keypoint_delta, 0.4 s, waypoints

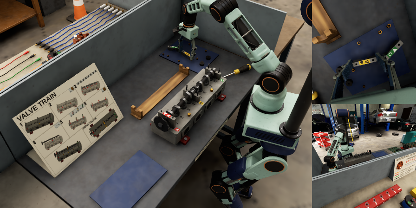R 177 1100 1476, 0 100 -1, -65 1 76, 84. Base. Camera 1140, 0 72 70, 100 0 0

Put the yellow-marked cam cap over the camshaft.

R499486498496500509506500491 B500500500
